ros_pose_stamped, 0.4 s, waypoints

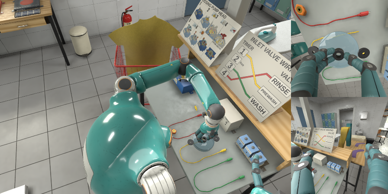R 376 -366 427, 88 47 -7, 48 -88 4, 126, tips 0 -75 146, 12 74 147, -12 74 147. L 380 -51 105, 0 0 -100, 97 -23 0, 21, tips 0 19 145, 12 -19 146, -12 -18 147. Base. Camera -79 -435 1050, 21 61 -76, 94 -34 -1
right_pose: {position: {x: 0.3761, y: -0.3660, z: 0.4267}, orientation: {x: -0.705, y: -0.193, z: -0.665, w: 0.153}}
right_gripper: {position: 0.1261}
right_thumb: {thumb_x: 0.0000, thumb_y: -0.0749, thumb_z: 0.1456}
right_index: {index_x: 0.0115, index_y: 0.0736, index_z: 0.1467}
right_middle: {middle_x: -0.0115, middle_y: 0.0736, middle_z: 0.1467}
left_pose: {position: {x: 0.3802, y: -0.0509, z: 0.1052}, orientation: {x: 0.785, y: 0.619, z: 0.000, w: 0.002}}
left_gripper: {position: 0.0206}
left_thumb: {thumb_x: 0.0000, thumb_y: 0.0189, thumb_z: 0.1453}
left_index: {index_x: 0.0115, index_y: -0.0192, index_z: 0.1461}
left_middle: {middle_x: -0.0115, middle_y: -0.0184, middle_z: 0.1466}
base: {forward: 0.0000, left: 0.0000, turn_left: 0.000}

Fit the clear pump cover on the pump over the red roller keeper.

right_pose: {position: {x: 0.3760, y: -0.3657, z: 0.4270}, orientation: {x: -0.705, y: -0.193, z: -0.665, w: 0.153}}
left_pose: {position: {x: 0.4217, y: 0.0873, z: 0.1461}, orientation: {x: 0.891, y: 0.455, z: 0.000, w: 0.000}}
left_gripper: {position: 0.0059}
left_thumb: {thumb_x: 0.0000, thumb_y: 0.0063, thumb_z: 0.1406}
left_index: {index_x: 0.0115, index_y: -0.0097, index_z: 0.1428}
left_middle: {middle_x: -0.0115, middle_y: -0.0075, middle_z: 0.1429}
